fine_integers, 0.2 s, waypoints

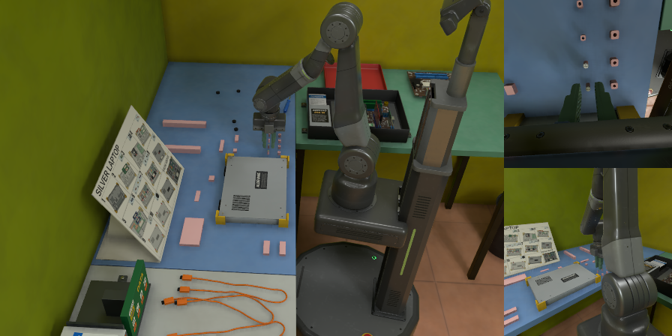R 378 -102 40, 0 1 -100, -98 -18 0, 18. Base. Camera 96 1314 1151, 18 -74 -65, -97 -24 0
37751,-10209,4034,-24087,20109,95,1784,0,0,0

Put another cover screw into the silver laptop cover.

37736,-10120,3948,-24081,20141,63,1784,-17,11,0
